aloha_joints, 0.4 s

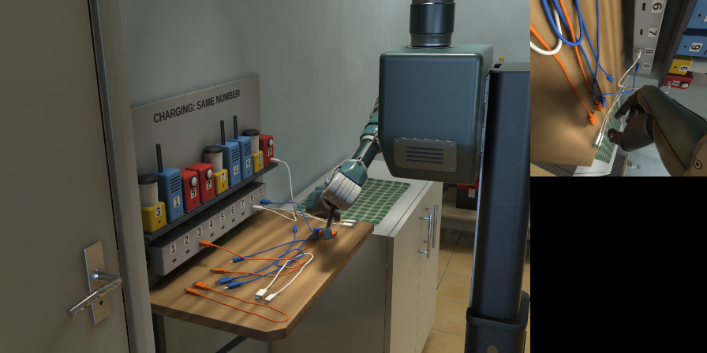R joints 55 58 -111 123 1 -108 73, 359 -329 59, -9 -78 -62, 99 -11 -1, 10, tips 15 29 124, 15 64 126, 7 43 74, -10 41 66, -22 39 60. Torso joints 820. Base. Camera -146 1043 625, 43 -85 -29, -90 -44 -3
[0.953, 1.015, -1.929, 2.154, 0.009, -1.890, 1.266, 0.10, 0.015, 0.029, 0.124, 0.015, 0.064, 0.126, 0.007, 0.043, 0.074, -0.010, 0.041, 0.066, -0.022, 0.039, 0.060, 0.820, 0.000, 0.000, 0.000]

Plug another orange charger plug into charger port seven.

[0.925, 0.991, -1.936, 2.113, -0.017, -1.875, 1.286, 0.13, 0.015, 0.027, 0.124, 0.015, 0.066, 0.125, 0.006, 0.043, 0.074, -0.010, 0.041, 0.066, -0.022, 0.039, 0.060, 0.820, 0.000, 0.000, 0.000]
